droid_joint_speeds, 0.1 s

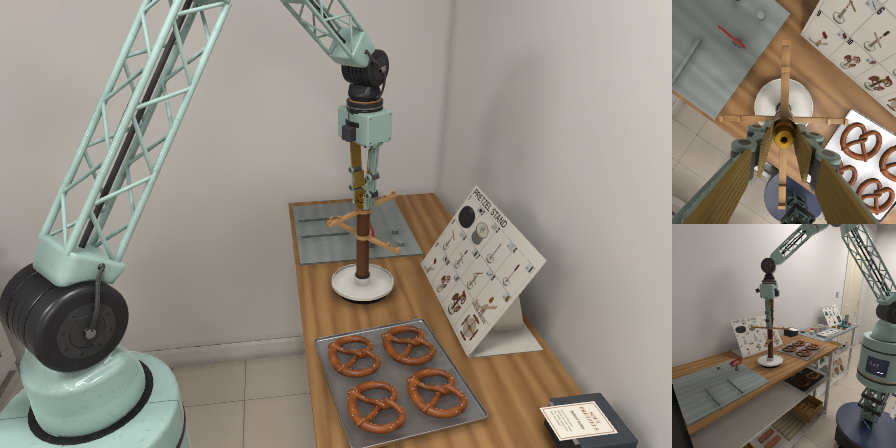R joints 47 32 98 0 49 -167, 552 -567 295, 0 0 -100, -87 -50 0, 32. Torso joints 155. Base. Camera -647 -336 862, 88 -11 -47, -14 -99 -2

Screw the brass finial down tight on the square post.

[0.00, 0.00, 0.00, -0.01, 0.00, 0.01, 0.88, 0.000, 0.000, 0.000, 0.00]
